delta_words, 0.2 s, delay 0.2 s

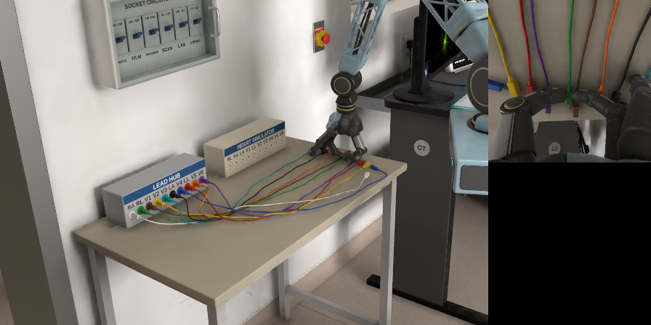R 292 795 1899, -1 100 9, -75 -6 66, 6, tips 0 -16 157, 30 111 168, 0 13 159, -30 109 170. Base. Camera 799, -2 38 92, 100 6 0

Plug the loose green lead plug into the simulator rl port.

R left 10 up 28 near 6 ccw 3 close 6t500509495i500487508m500486493r500497502 B500500500
